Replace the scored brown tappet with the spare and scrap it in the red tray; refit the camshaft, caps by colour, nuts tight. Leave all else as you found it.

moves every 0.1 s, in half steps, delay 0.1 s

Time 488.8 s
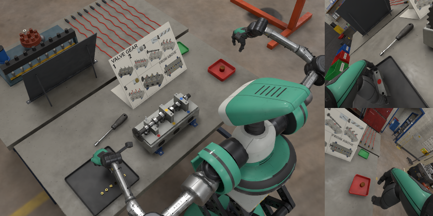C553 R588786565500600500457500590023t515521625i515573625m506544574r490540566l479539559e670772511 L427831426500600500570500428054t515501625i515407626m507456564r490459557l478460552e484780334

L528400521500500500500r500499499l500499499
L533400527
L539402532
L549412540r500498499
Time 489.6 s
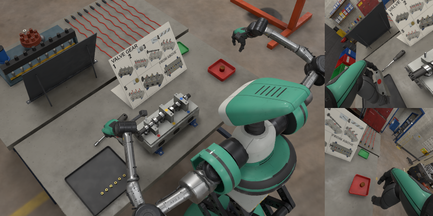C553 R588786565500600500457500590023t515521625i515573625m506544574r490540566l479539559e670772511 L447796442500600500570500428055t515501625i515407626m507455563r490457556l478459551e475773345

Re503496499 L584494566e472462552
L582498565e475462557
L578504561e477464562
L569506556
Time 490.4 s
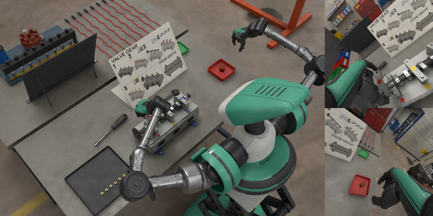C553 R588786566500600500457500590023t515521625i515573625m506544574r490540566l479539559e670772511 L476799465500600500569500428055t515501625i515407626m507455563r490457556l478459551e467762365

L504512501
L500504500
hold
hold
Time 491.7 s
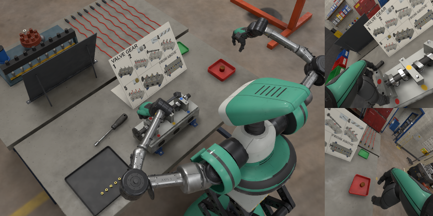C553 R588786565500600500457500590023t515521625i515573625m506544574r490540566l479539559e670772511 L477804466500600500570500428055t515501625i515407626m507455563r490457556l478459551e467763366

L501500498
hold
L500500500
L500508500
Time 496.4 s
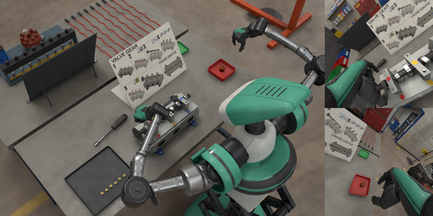C553 R588787566500600500457500590023t515521625i515573625m506544574r490540566l479539559e670772511 L472803459500600500570500428044t515493620i515411625m507457574r490460566l478461559e469765360

L437496419500498500500t501490489i501510484
L437500417t501488495i501509492
L437500417498498499500i501510498
L437504419498498499500t501489500i501512500
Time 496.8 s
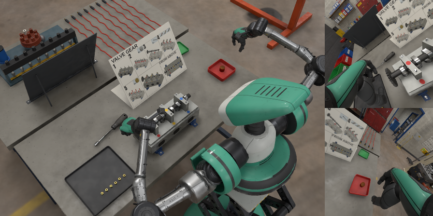C553 R588786565500600500457500590023t515521625i515573625m506544574r490540566l479539559e670772511 L457802439500600500571500429019t517477607i517427608m507457574r490460566l478461559e479776339

L438512419t501493500i501505500e548544452
L440522420500498500500i501505500
L441534424t500501500i500501500
L444546428499498502500t499505499i500504499m500500499
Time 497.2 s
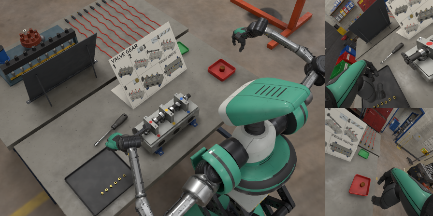C553 R588786565500600500457500590023t515521625i515573625m506544574r490540566l479539559e670772511 L443807422501600500571500430009t518470607i518435608m507457574r490460566l478461559e490785329

L447556431499498502500t500503500i500502500m499500500
L450562434t500500499i500501500e538522478
L453566438500498500500t500496499i500502499m500499499r500500499l501500499e535522481
L455570438t500498500i500501500m500499500r499500500l501500500e532518484
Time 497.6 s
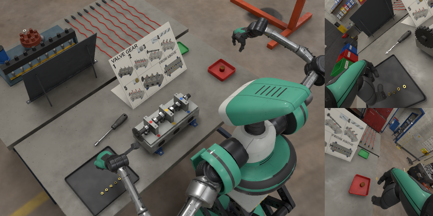C553 R588786565500600500457500590023t515521625i515573625m506544574r490540566l479539559e670772511 L432820408500600500572500431010t517472606i518437607m506457574r490460566l478461559e498789324

L458568442i500501500e523512489
L462566447t501497499i501504499m500500499r500500499l500500499e518508492
L467562456t500499500i500499500m500500501r500500501l500500501e513506494
L474554467l500500501e510506495
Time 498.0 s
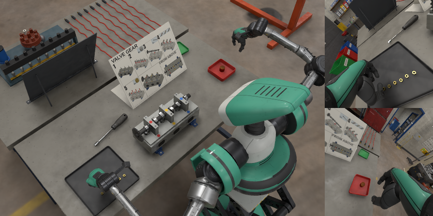C553 R588786565500600500457500590023t515521625i515573625m506544574r490540566l479539559e670772511 L424834396501600500572500431006t518469606i518439607m506456573r490460565l479461559e502791322

L484548479499498502500t500500501r500500501
L493542491
L499526497
L500512500500500500500
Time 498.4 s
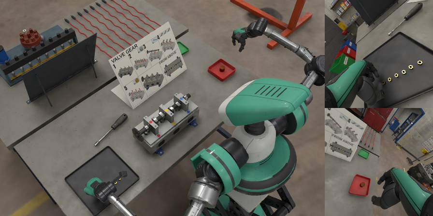C553 R588786565500600500457500590023t515521625i515573625m506544574r490540566l479539559e670772511 L422843394500600500573500431007t518469607i518437607m506456574r490460566l479461560e502791322

hold
hold
L502500501
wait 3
L501512498
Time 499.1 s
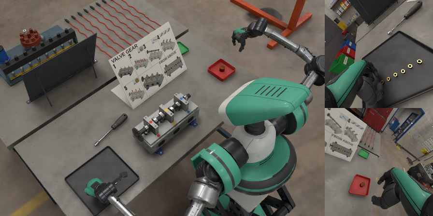C553 R588786565500600500457500590023t515521625i515573625m506544574r490540566l479539559e670772511 L422844394500600500573500431007t518469607i518437607m506456574r490460566l479461560e502791322

L503526497
L503526499
L502518501
L500510500
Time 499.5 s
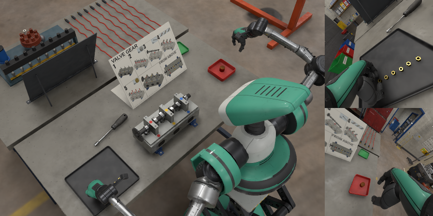C553 R588786565500600500457500590023t515521625i515573625m506544574r490540566l479539559e670772511 L422848393500600500573500431007t518469607i518436607m506456574r490460566l479461560e502791322

hold
hold
Lt500497500i500502500
Lt500495500i500505500
hold
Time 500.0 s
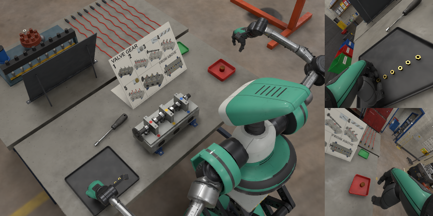C553 R588786565500600500457500590023t515521625i515573625m506544574r490540566l479539559e670772511 L422849393500600500573500431005t518467607i518437608m506456574r490460566l479461560e502791322

Li501505500
Li501505500
Lt500503500i500501500
Lt500500498i500501498m500500499r500500499l500500499
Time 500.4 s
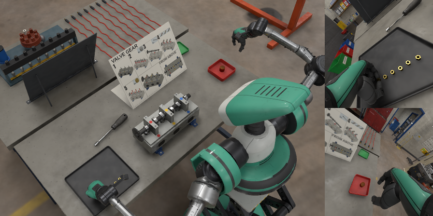C553 R588786565500600500457500590023t515521625i515573625m506544574r490540566l479539559e670772511 L422849393500600500573500431000t518465607i519442608m506456574r490460566l479461560e502791322

Lt500498498i500502498m500500497r500500497l501500497
hold
Lt500497499i500503499m500500497r500500497l501499497
Lm500500497r500500497l501500497
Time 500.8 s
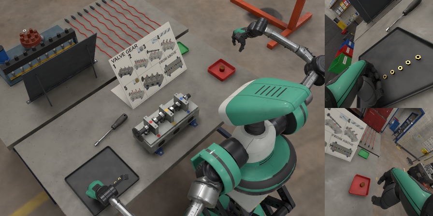C553 R588786565500600500457500590023t515521625i515573625m506544574r490540566l479539559e670772511 L422849393500600500573500431001t518465606i519443607m506456572r490460564l479461557e502791322

Li500503499m500500497r500500497l500500498
Lm500500497r500500497l500500498
Lt501496499i501504499m500500497l500499498
L500494500t501495498i501505498m500500497r500499498
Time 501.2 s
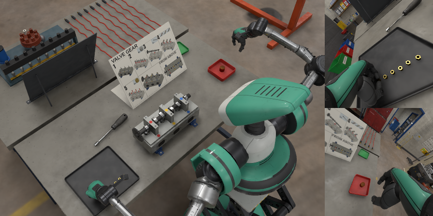C553 R588786565500600500457500590023t515521625i515573625m506544574r490540566l479539559e670772511 L422849393500600500573500431000t517465606i519443607m506456568r490460560l479460554e502791322

L500490500i501506497m500500497r500499498l500499498e504508500
L500486500t500494498m500500497r500499498
L500480500i501506497m500499498
L502466501r500499499l500499499
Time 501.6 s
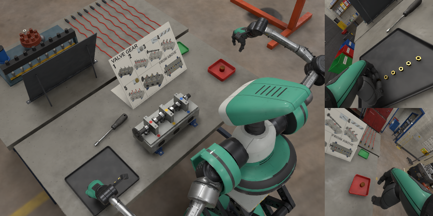C553 R588786565500600500457500590023t515521625i515573625m506544574r490540566l479539559e670772511 L422847393500600500573500431000t518465606i519444608m506456564r490459558l478459552e503792322

L503450503m500499499
L511436515
L522426527r499499499e495500502
L534422545
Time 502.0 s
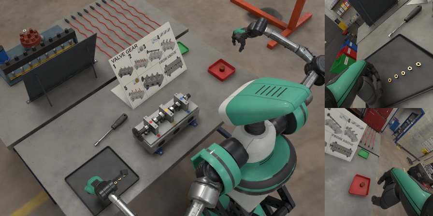C553 R588786565500600500457500590023t515521625i515573625m506544574r490540566l479539559e670772511 L424835396500600500573500431000t517464606i519444608m506455563r490458557l478458551e503791322

L541424556
L545426562500494500500
L547430562501488498500e468486516
L549432563501478498500e459482523
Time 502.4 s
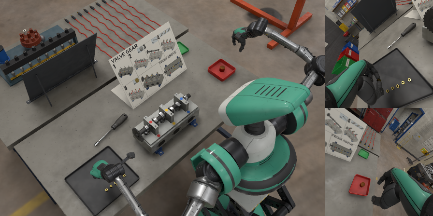C553 R588786565500600500457500590023t515521625i515573625m506544574r490540566l479539559e670772511 L433819407499600500575500434000t517464606i519444608m506455563r490458556l478458551e498789324

L550436566498470499500e447476534
L554444572498468499500
L557452575500468500500
L560466578500468500500
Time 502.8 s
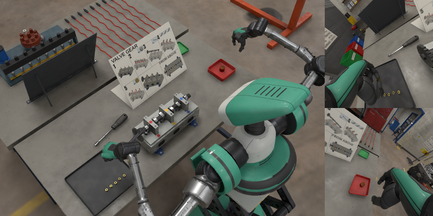C553 R588786565500600500457500590023t515521625i515573625m506544574r490540566l479539559e669772511 L444806422500600500587500451000t517464606i519444608m506455563r490458556l478458551e486782332

L562478581501468498500
L563488583501466498500
L563494583498466499500e439434607
L565498584498468499500e448432622
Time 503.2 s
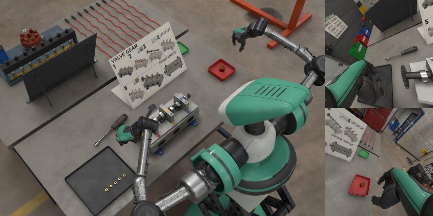C553 R588786565500600500457500590023t515521625i515573625m506544574r490540566l479539559e669772511 L456802437500600500596500471000t517464606i519444608m506455563r490458556l478458551e475773346

L564498586500468500500e462436631
L565500584500468500500
L565500584500468500500e493446638
L564500586501468498500e515432636
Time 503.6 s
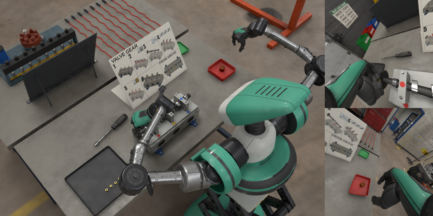C553 R588786565500600500457500590023t515521625i515573625m506544574r490540566l479539559e670772511 L472802457500600500600500497000t517464606i519444608m506455563r490458556l478458551e466756381

L564498586500466500500e536420631
L565496584500466500500e554422625
L565498582500468500500e569430618
L565498584502468501500e584440613
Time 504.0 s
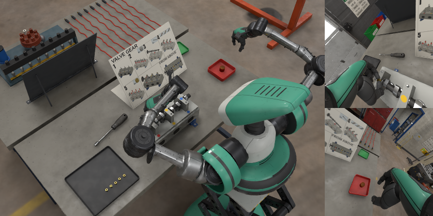C553 R588786565500600500457500590023t515521625i515573625m506544574r490540566l479539559e670772511 L486802476500600499597500522000t517464606i519444608m506455563r490458556l478458551e477740409

L564498586502468501500e586462607
L561498583502468501500e574494598
L559502576501468498500e566516591
L552506566501468498500
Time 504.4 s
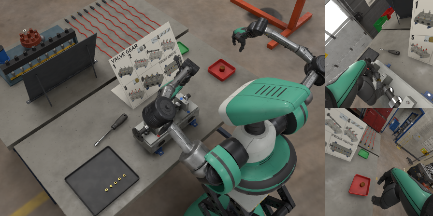C553 R588786566500600500457500590023t515521625i515573625m506544574r490540566l479539559e670772511 L500802494500600500589500546000t517464606i519444608m506455563r490458556l478458551e495737430

L543508557502470501500e548540567
L530518539502470501500e529550554
L517526523502470501500e514550537
L507522509502482501500e502536522
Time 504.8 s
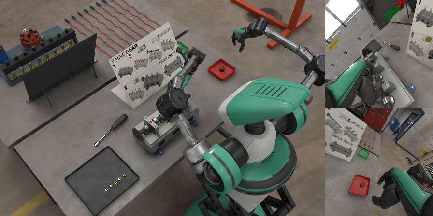C553 R588787566500600500457500590023t515521625i515573625m506544574r490540566l479539559e670772511 L508805504500600499576500565000t517464606i519444608m506455563r490458556l478458551e502747443

L499512502
hold
L501500498501500498500
hold
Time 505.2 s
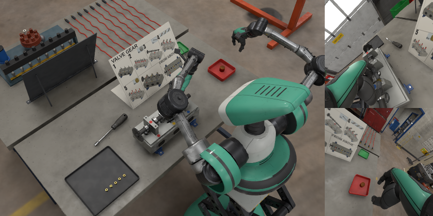C553 R588786565500600500457500590023t515521625i515573625m506544574r490540566l479539559e670772511 L508807505500600500572500569000t517464606i519444608m506455563r490458556l478458551e502749443

hold
L498508499t502494497i502508495
L498516499
L498516499t501493497e493518506
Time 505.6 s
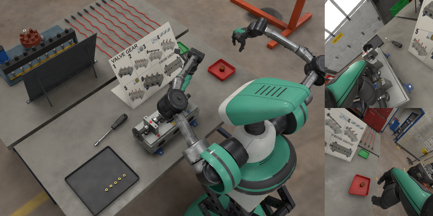C553 R588786565500600500457500590023t515521625i515573625m506544574r490540566l479539559e670772511 L509808505501600500572499569000t518464606i519444608m506455563r490458556l478458551e501750443

L500510500499508502500i501508495e492512499
L497506501500546500500e485482482
L497504501500588500500
L497502501500608500500e459456444
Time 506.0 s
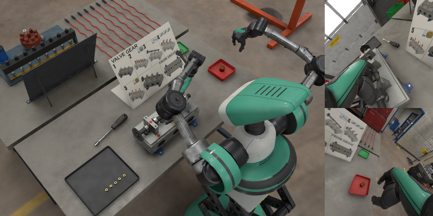C553 R588787565500600500457500590023t515521625i515573625m506544574r490540566l479539559e670772511 L508810505500600500586500551000t518465606i519444607m506455563r490458556l478458551e497747440

L497502501501612498500e444476438
L497502501501614498500
L499502504500614500500
L499502504500612500500e438508421
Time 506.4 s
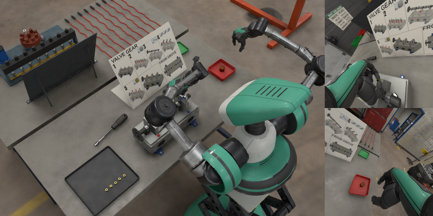C553 R588786565500600500457500590023t515521625i515573625m506544574r490540566l479539559e670772511 L508810505500600500596500470000t518465606i519444607m506455563r490458556l478458551e484744425

L501502503501612498500
L501502503501612498500e445528420
L501502503501612498500
L501502503501604498500
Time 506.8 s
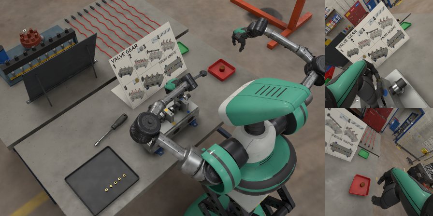C553 R587786565500600500457500590023t515521625i515573625m506544574r490540566l479539559e670772511 L508810506500600500542500409000t518465606i519444607m506455563r490458556l478458551e473750409

L501500503501594498500e474542467
L501500503501590498500
L501500503501590498500e489542502
L502500501501592498500
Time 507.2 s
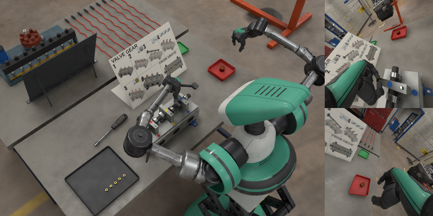C553 R588786565500600500457500590023t515521625i515573625m506544574r490540566l479539559e670772511 L508810506500600500473500404000t518465606i519444607m506455563r490458556l478458551e468759405

L502500501500598500500
L502500501500604500500e514548561
L502500501501610498500
L502500501501612498500e542522588
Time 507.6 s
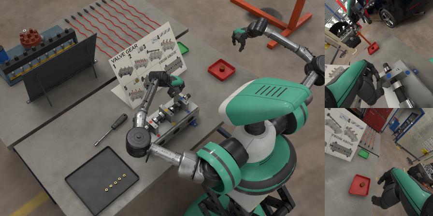C553 R588787565500600500457500590023t515521625i515573625m506544574r490540566l479539559e670772511 L508810506500600500415500447000t518465606i519444607m506455563r490458556l478458551e471769417

L503500499500612500500
L503502499499614502500
L501502498499614502500e584494595
L501502498499608502500
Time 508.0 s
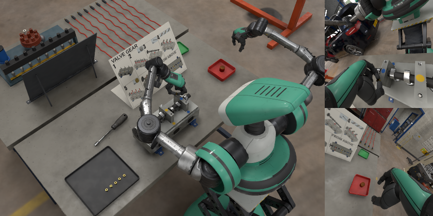C553 R588786565500600500457500590023t515521625i515573625m506544574r490540566l479539559e670772511 L509810506501600501404501527000t518465606i519444607m506455563r490458556l478458551e485770437

L501500498499570504500
L500500500499528504500
L498500499
hold
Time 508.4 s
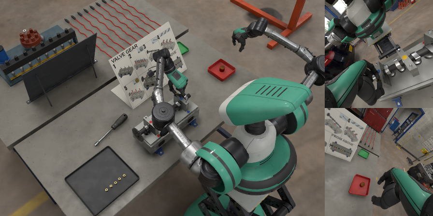C553 R588787565500600500457500590023t515521625i515573625m506544574r490540566l479539559e670772511 L509810506501600500423501564000t518465606i519444607m506455563r490458556l478458551e493770443

Lt501494498i501506497
L498500499499502502500t500498499i500502499
Lt500501500i500499500
L500500500500502500500i500499500
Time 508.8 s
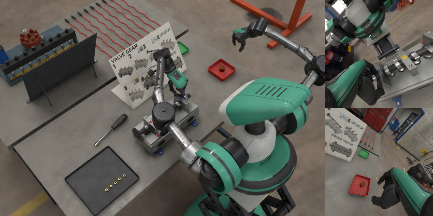C553 R588786565500600500457500590023t515521625i515573625m506544574r490540566l479539559e670772511 L509810506500600500424500565001t518465606i519444607m506455563r490458556l478458551e493769443

L500500500500496500500t500502501i500498500
L499500502500462500500t500503500i500498500e472494479
L499500504500422500500t500504500i500496500
L496498500500402500500i500496500m500501502r500501501l500501501
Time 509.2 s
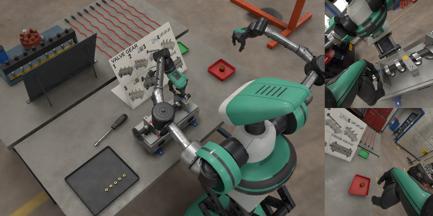C553 R588787566500600500457500590023t515521625i515573625m506544574r490540566l479539559e670772511 L509811506500600500413500550005t518468607i519441607m506455563r490458556l478458551e487769439

L496496499500396500500t499500500i499497500m500501505r500501504l500500503e424498412
L496496499501394498500i499498500m500500506l500501504
L498496499503394499500m500500506r500501507
L498496499503394499500m500500506l501502504e454478406
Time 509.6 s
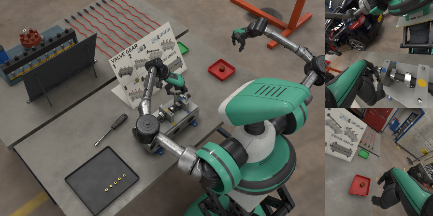C553 R587786565500600500457500590023t515521625i515573625m506544574r490540566l479539559e670772511 L508810506499600499403499476007t518469607i518437607m506456568r490459560l478459555e473768420

L498498499503396499500m500500502r500501505
L499498497503400499500m500500502r500500502l501501503e483454436
Re500500500 L501498498501406498500m500500502e499434451
L501498498501410498500
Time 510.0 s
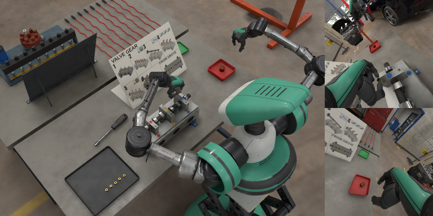C553 R588786565500600500457500590023t515521625i515573625m506544574r490540566l479539559e670772511 L507810506500600499445499416007t517469607i518437608m506456572r490460566l479461558e469758406

L499498497502412501500l500500501e522422482
L500500496501412503500m500500501
L501498496499410502500
L501498498499406502500
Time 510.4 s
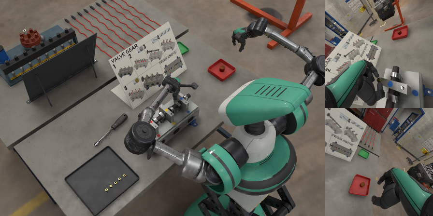C553 R588786565500600500457500590023t515521625i515573625m506544574r490540566l479539559e670772511 L507810506500600500508500400007t517469607i518437608m506456574r490460566l478461559e475744406

L500500500499402502500e551452553
L501500498499398502500
L501498498499396502500
L503498499499394504500e567482578
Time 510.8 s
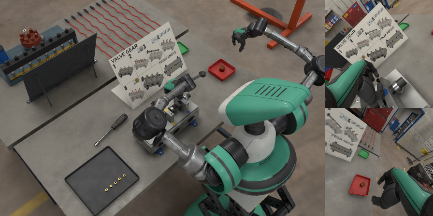C553 R588786565500600500457500590023t515521625i515573625m506544574r490540566l479539559e670772511 L507810505501600500565499424007t517469607i518437608m506456574r490460566l478461559e482737415

L503500497497394503500
L503500497497396501500t500497500i500502500e564506573
L505500498497396501500t500495500i500505500
L504500500497396501500t500497500
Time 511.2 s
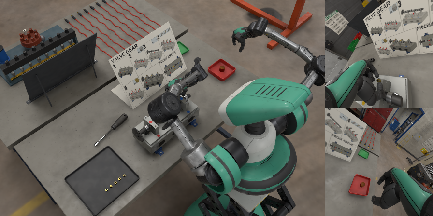C553 R588787565500600500457500590023t515521625i515573625m506544574r490540566l479539559e670772511 L508810505501600501600499501006t517468607i518438608m506456574r490460566l478461559e499737433

L506500500498396499500t500501499i500505500e523564560
L504500500498404499500i500505500e500588551
L501502496498438499500i500503500
Lt500499499i500502498
